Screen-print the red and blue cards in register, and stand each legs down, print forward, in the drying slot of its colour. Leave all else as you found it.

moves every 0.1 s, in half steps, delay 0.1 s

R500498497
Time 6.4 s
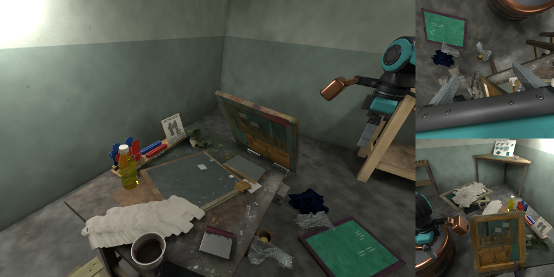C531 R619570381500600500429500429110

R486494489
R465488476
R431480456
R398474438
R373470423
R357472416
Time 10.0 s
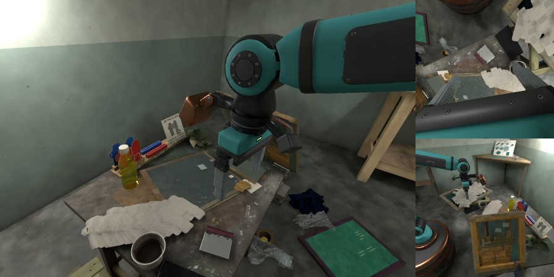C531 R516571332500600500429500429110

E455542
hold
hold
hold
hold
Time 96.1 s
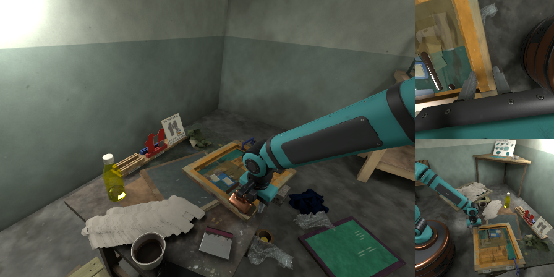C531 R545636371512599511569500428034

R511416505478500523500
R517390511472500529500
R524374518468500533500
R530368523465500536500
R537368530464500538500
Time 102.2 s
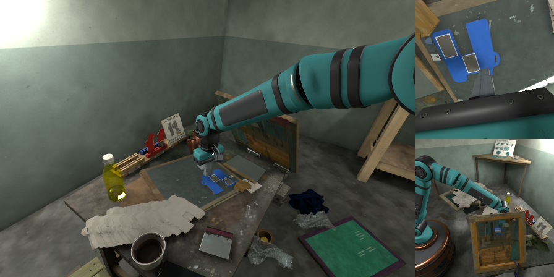C531 R504636409500600500419500442000

R500528497
R497526498
R484516488500504500500
R469508478500508500500
R454508465500512500500
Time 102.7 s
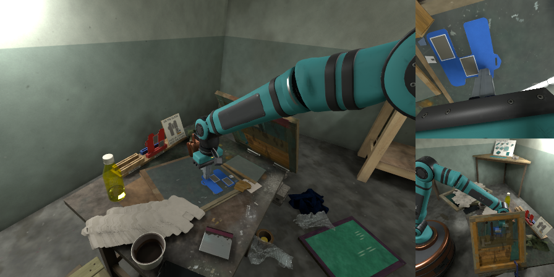C531 R502639407500600500418500443000

R449508457500512500500
R460508449500512500500
R476508441
R502508437499506502500
R522508434
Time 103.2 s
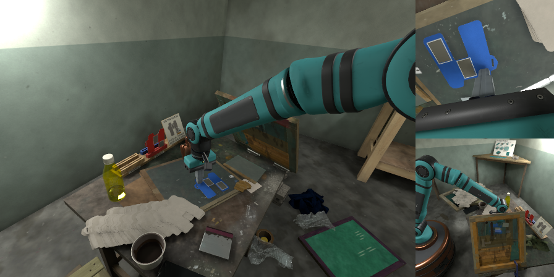C531 R496639400500600501414501448000

R536508433
R542508434
R545508436
R545508436
R543508440
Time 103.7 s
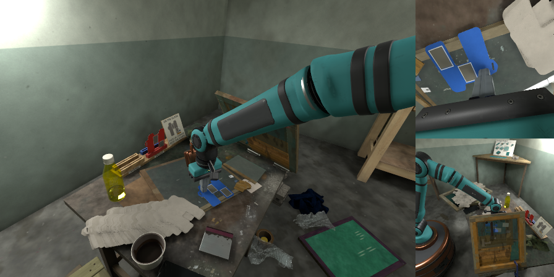C531 R502639389500600500414500449000

R539508446
R528508461
hold
hold
hold
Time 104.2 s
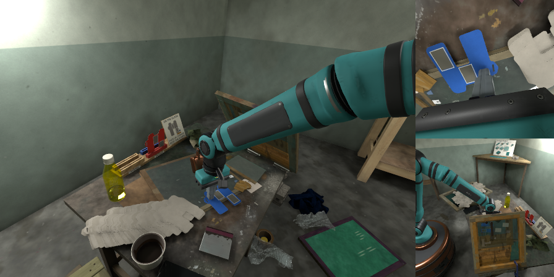C531 R507639382499600500414500449000

R505508496
hold
R506508494
R510508487
R518508478
R521508473
R522508471
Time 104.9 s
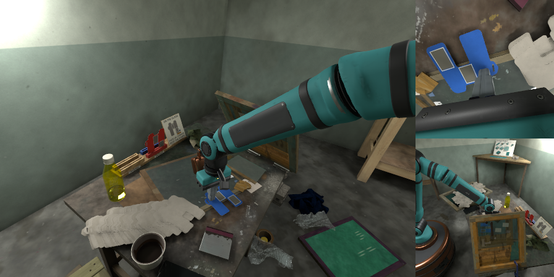C531 R508639380500600500414500449000

R516508477
R512506484
R507492492
R504480498498500499540
R503474514497498498540
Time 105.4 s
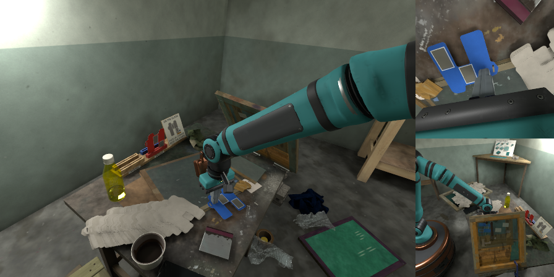C531 R510638378500600500414500449008

R505472531495494497540
R506480548494492494540
R508490556492490493540
R507496556491490492540
R508502550492490495531
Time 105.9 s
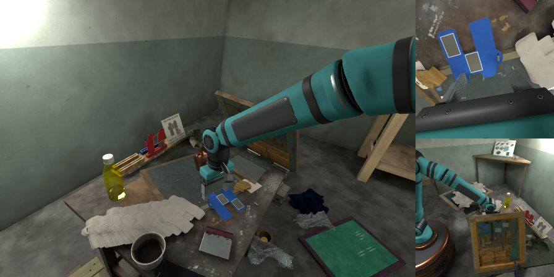C531 R511635385503600496417500445098

R506502538493492496500
hold
hold
hold
hold
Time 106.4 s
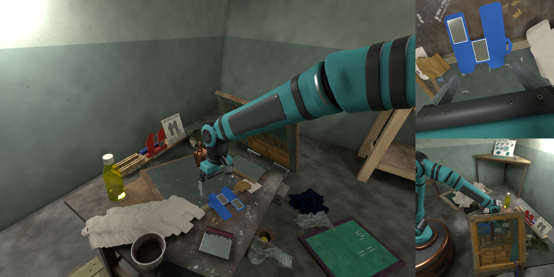C531 R512636390505600493419500442110

R502504497500502500500
R505510493500504500500
R505514493
R503514495
hold
hold
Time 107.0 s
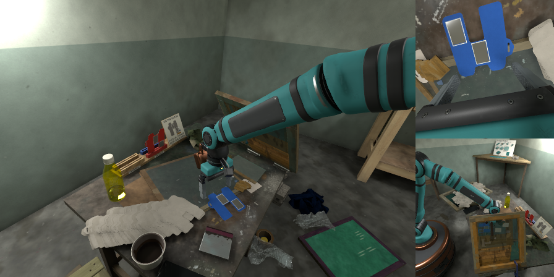C531 R512638389505600493418500443110

R501500498
R501498498500500500496
hold
R501498498500500500496
hold
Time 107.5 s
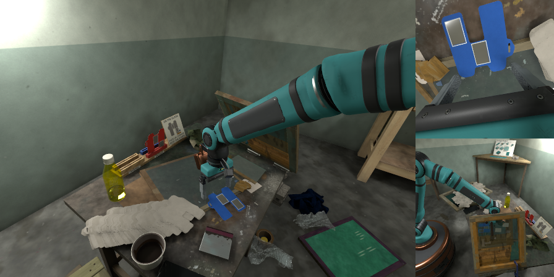C531 R513638389505600493418500443103

R501498498502500501496
hold
hold
R500498500500500500500
hold
hold
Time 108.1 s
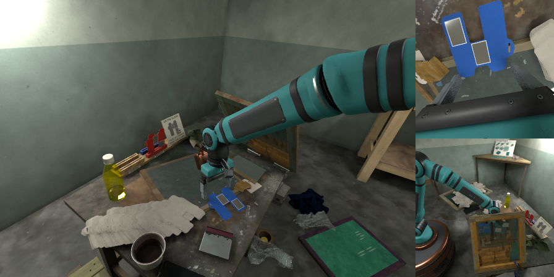C531 R513638389505600493418500443102

hold
R494472505508498498500
R487446515518496498500
R466416542543494498500
R442400569564490499500
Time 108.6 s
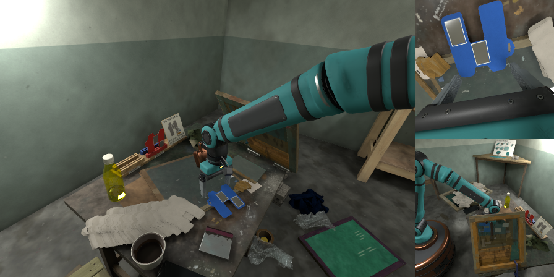C531 R510631393506600504419507442102

R418392592581490506500
R401384604589490517500
R390380608587490530500
R382380608579490544500
R379382606567486554500
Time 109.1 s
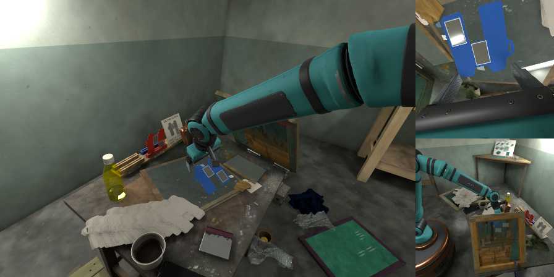C531 R492611412492584553419526447102

R374386604556480561500
R372388603544472564500
R370392602539464565500
R370396601536458565500
R370398601535454564500
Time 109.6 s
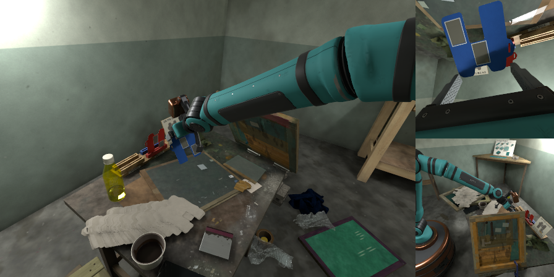C531 R468592431453557568423510438102

R369402601535452562500
R369408601536454560500
R368426604528460549500
R370456598521470537500
R393508581
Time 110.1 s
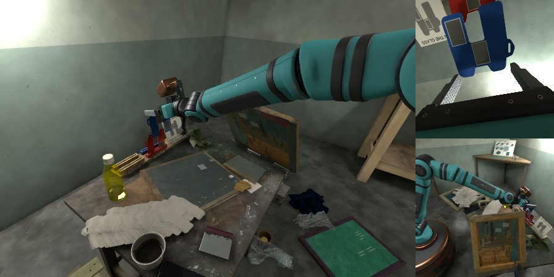C531 R446579448424527560438501421102

R422560556507490512500
R455602531
R481622514
R495618504
R502596499
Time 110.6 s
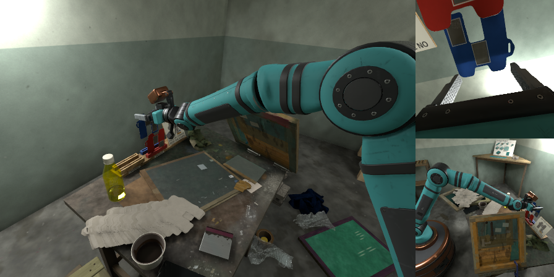C531 R436597455420521557442500419102

R503562498
hold
hold
hold
hold
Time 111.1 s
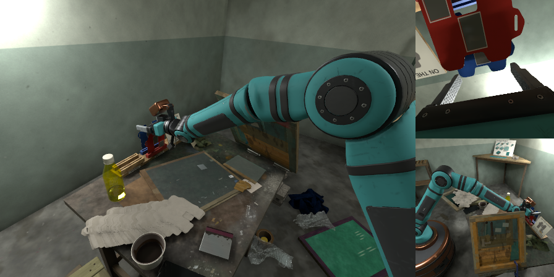C531 R437603455421521557442500419102

R499508498
R500520497
R500532497
R502534499
R502526499
hold
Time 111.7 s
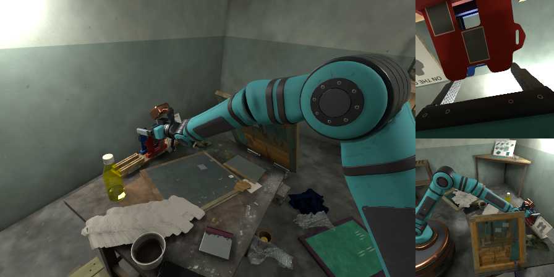C531 R436608455421521557442500419102

hold
hold
hold
R500498497500500500510
hold
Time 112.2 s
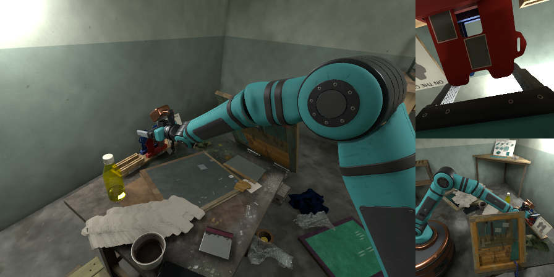C531 R437609455421521557442500419110

hold
hold
R513492491
R533484477
R562474453
R592464429
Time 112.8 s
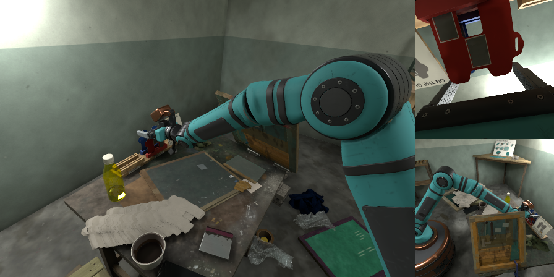C531 R440608453420521557442500419110

R599468402498498497496
R587488374495496493500
R558510350493492490496
R529528333492488489500
R502534325491486487496
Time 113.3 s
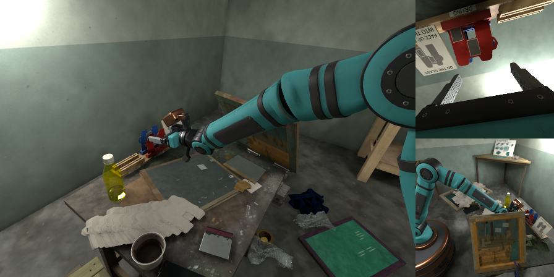C531 R454607428419526553445500417098

R486534321491484487500
R469530320492482488496
R455526323494480490500
R440522326495478491496
R429516334496476493500
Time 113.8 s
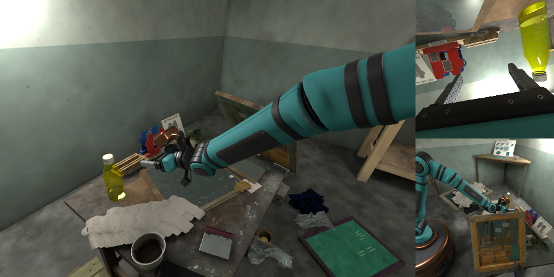C531 R448612396416533543454500411090

R428510352499478494496
R437506382500480496500
R453502418
R471500454499492498500
hold
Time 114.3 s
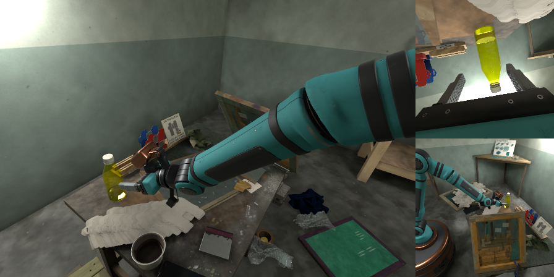C531 R438614377413535535463501407086

hold
hold
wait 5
R503498501
hold
hold
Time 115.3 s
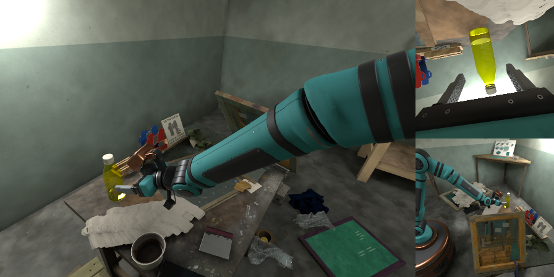C531 R438614377413536534463500407086

R480500508
R455504516
R429510526
R414512532
R417510530
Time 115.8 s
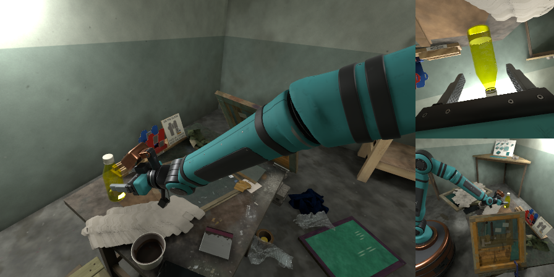C531 R428615381413536534463500407086

R429508526
R453504518
hold
hold
hold
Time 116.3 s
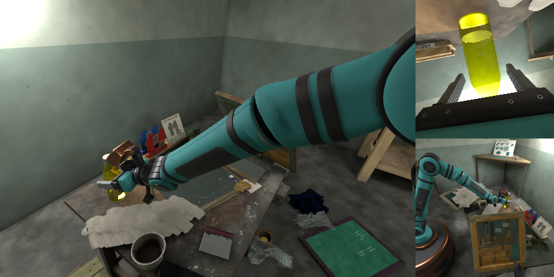C531 R420616384413536534463500407086

hold
R500498500500500500494
hold
R502496499500498500494
R502496499
R502496499500500500494
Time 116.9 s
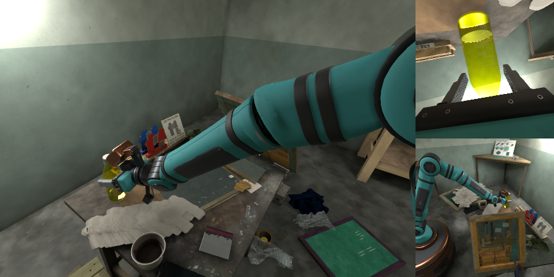C531 R420616384413536534464500407074

hold
R502498499500500500494
hold
R502496499500500500494
hold
